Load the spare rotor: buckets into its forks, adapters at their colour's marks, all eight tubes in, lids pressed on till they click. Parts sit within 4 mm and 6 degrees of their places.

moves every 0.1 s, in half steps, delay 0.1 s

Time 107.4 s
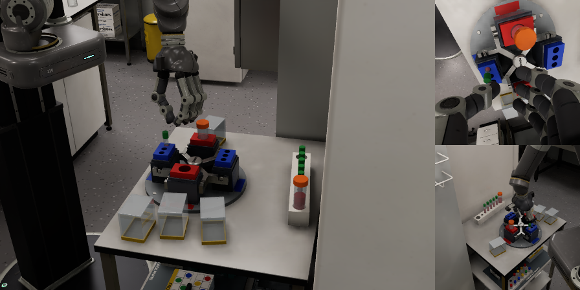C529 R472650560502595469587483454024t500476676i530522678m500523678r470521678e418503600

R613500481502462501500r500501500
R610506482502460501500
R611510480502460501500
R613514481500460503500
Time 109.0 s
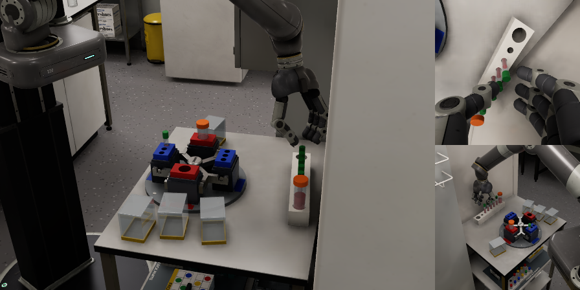C529 R548660548518596479595489531024t500475676i530522678m500523678r470523678e454540577

R500518500
R499528502
R499532502
R500526500
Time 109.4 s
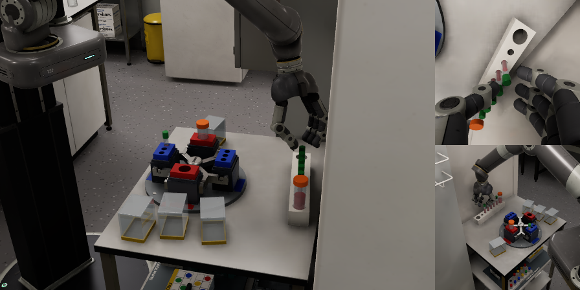C529 R548664548518596479595489531024t500475676i530522678m500523678r470523678e455542577

R500516500
R498508499
hold
hold
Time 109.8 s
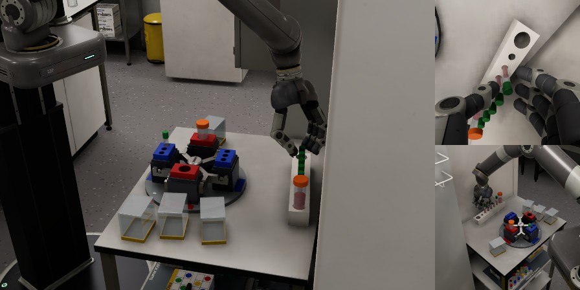C529 R548668548518596479595489531024t500475676i530522678m500523678r470523678e456544576

hold
R500500500t500505500i500495500m500495500r500495500
R500502500
Rt500505500m500495500
Rt500505500i500495500m500495500r500495500
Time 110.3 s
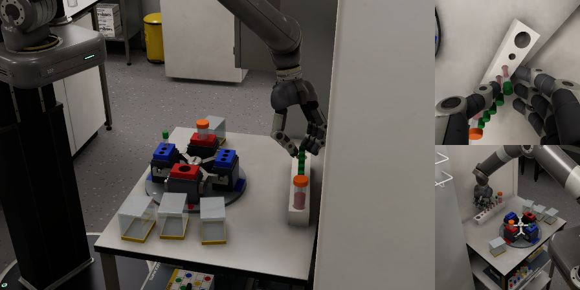C529 R548668548518596479595489531017t500479676i530519678m500519678r470519678e456544576

Rt500505500i500495500m500495500r500495500
Rt500501500i500495500m500499500r500495500
Rt500502499i500500499m500498499r500500499
Rt500506497i500499499m500496498r500499499
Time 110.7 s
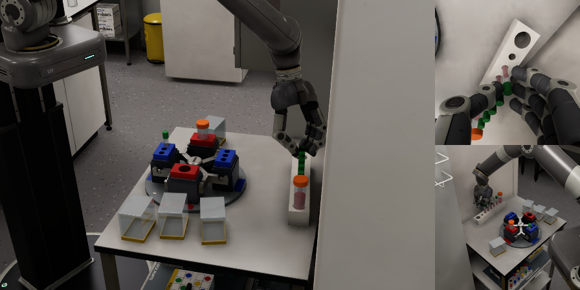C529 R548668548518596479595489531012t500481676i530514678m500517679r470514678e456544576

R500498500t500510496i500498499m500494498r500498499
R500492500t500510496i500497499m500493498r500497499
R500476500m500492497
R498436499i500498499m500491497r500498499
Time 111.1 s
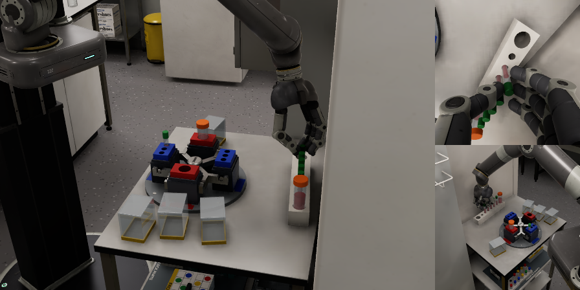C529 R548667548518596479595489531011t500484675i530512677m500518679r470512677e455543577

R496398499500502500500
R486382502500510500500
R472384504500518500500
R452394507500524500500
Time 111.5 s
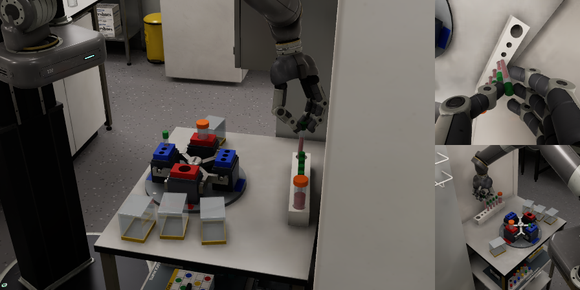C529 R546645548518596478596488526010t500484675i530511676m500518679r470511676e447529579

R431406506501528498500
R411424506501530498500
R397444511502532501500
R389464513502534501500
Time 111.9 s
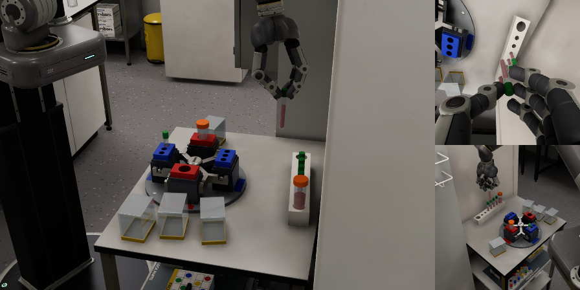C529 R529626550515596475599486505010t500484675i530511676m500518679r470511676e431512586

R385480512500534500500
R380494511500536500500
R379504513500536500500
R380516511500534500500
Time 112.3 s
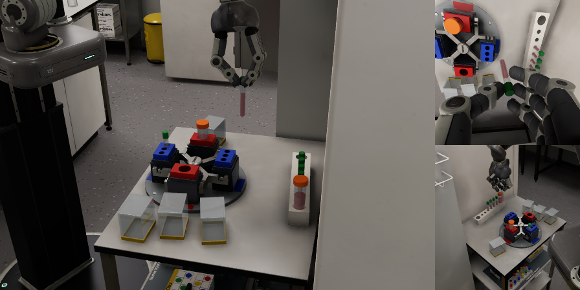C529 R507622552510596472597484483010t500484675i530511676m500518679r470511676e418503590

R383526511500534500500
R385534512499532502500
R387542511499530502500m500490496
R396554510500526500500
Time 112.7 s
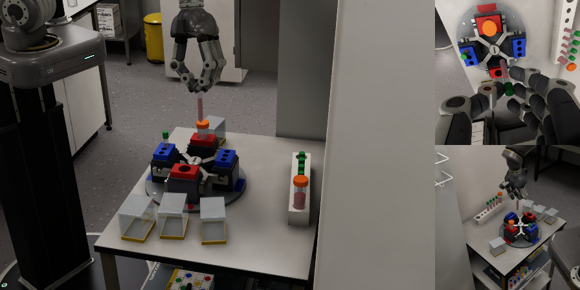C529 R477628555503595470588483457010t500484675i530511676m500518679r470511676e403496595

R407564508500522500500
R435560507500514500500
R466548505500506503500
R488528503500502503500
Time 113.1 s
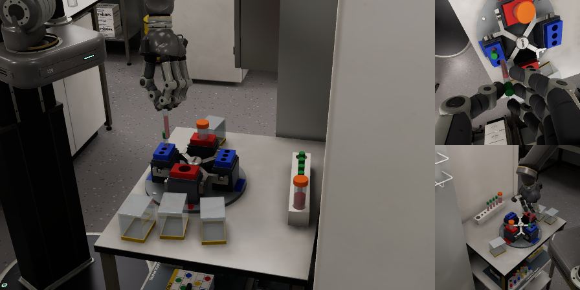C529 R461640557500595469582482445010t500484675i530511676m500518678r470511676e402496595

hold
hold
hold
R498508499
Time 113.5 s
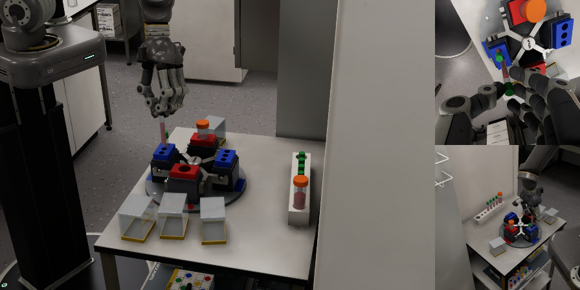C529 R459643557499595469581483444010t500484675i530511676m500518678r470511676e405497595

R498520499
R498532499502500501500
R500540500
R500544500
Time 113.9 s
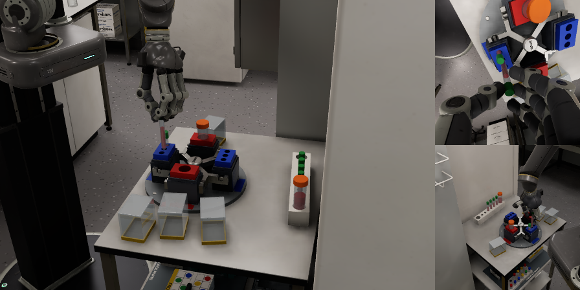C529 R459649557498595470581484444010t500484675i530511676m500518678r470511676e412500595

R499546502
R499546502
R500542500
R500532500
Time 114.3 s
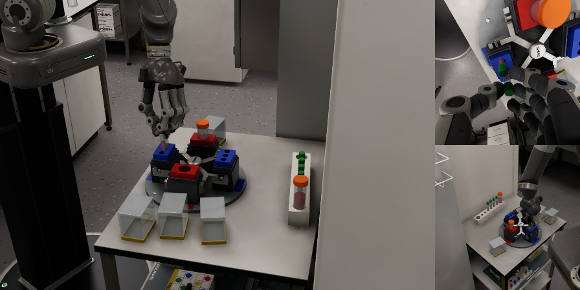C529 R459658557498595470582484444010t500484675i530511676m500518678r470511676e419503595

R500518500t500507498m500489496
R500508500
R498502499
hold
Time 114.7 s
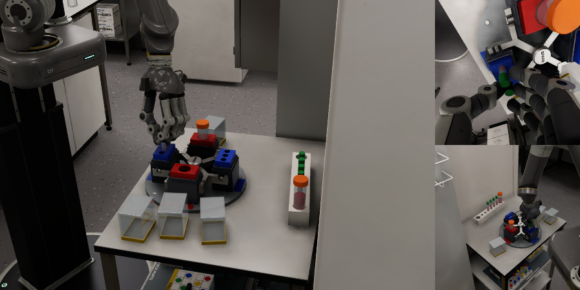C529 R459663557498595470581484444010t500484675i530511676m500518678r470511676e425506596

hold
R500500500t500505498m500491497
R500502500t500502499m500497499
Rt500499500i500501500m500501500r500501500
R500496500t500498500i500503500m500502500r500503500
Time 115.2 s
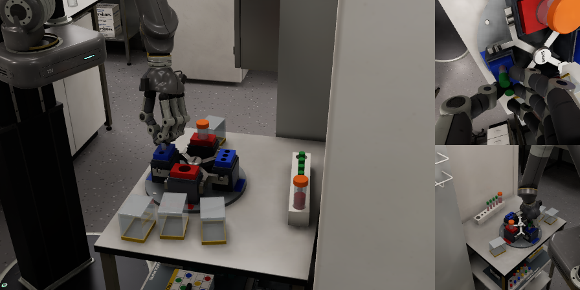C529 R459663557498595470581484444011t500484675i530511676m500518678r470511676e425506596

R500484500t500496500i500504500m500503500r500504500
R504468498500498500500t500495500i500505500m500504500r500505500
R526448495500492500500t500493500i500508501m500505499r500507501
R556436489500486500500i500508502m500502500r500507502
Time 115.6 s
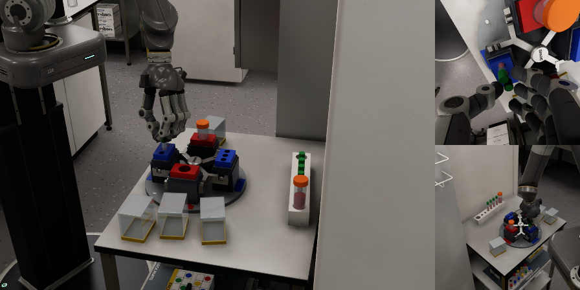C529 R459659557499595470582484445018t500480675i530514676m500521679r470514676e421504595

R585452483500478503500r500506502
R604478480500472503500m500499500r500504501
R614498480500466503500
R613504479500462503500i500501500
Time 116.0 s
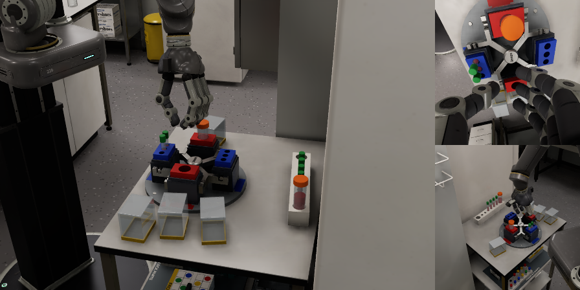C529 R477649553503595470590485459025t500475676i530521678m500524678r470521678e419503591

R610508479502462501500
R610512479500460500500i500501500
R611514477500460500500
R611516477500460500500
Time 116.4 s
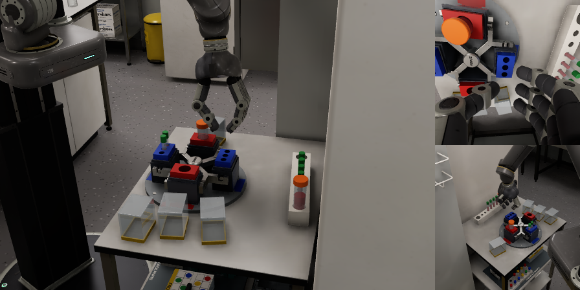C529 R502651549508596473598488487025t500475676i530522678m500523678r470522678e431512583

R610518479500462500500
R610522479500464500500
R611524477498468499500
R607524479498472499500
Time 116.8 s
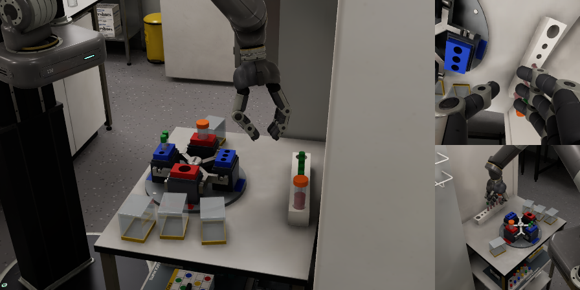C529 R527655544514596477598489516025t500475676i530523678m500523678r470522678e442525574

R583522484500480497500
R556516489500490497500
R528508496
hold
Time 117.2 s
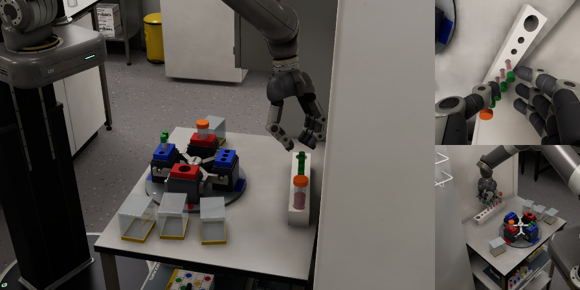C529 R545659541517596479595490530025t500475676i530523678m500523678r470522678e451540569

hold
hold
R500510500
R503520500
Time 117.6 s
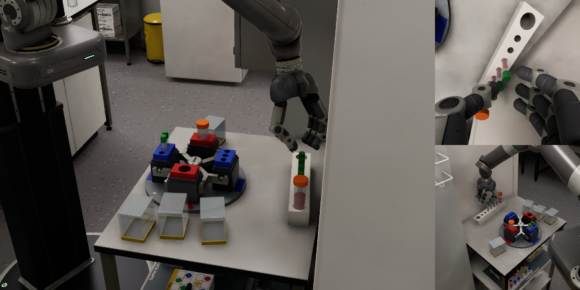C529 R547660541518596478595489530025t500475676i530523678m500523678r470522678e452541569

R500528500
R500530500
R500526500
R500518500
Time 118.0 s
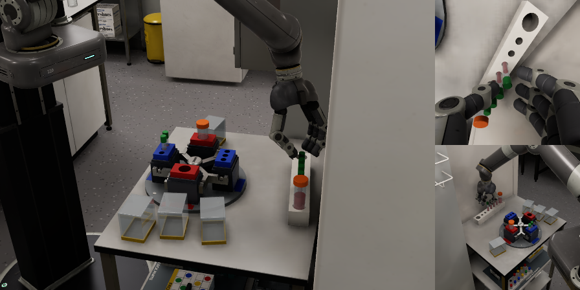C529 R547666541518596478595489530025t500475676i530523678m500523678r470522678e454545569

hold
hold
hold
R500500500
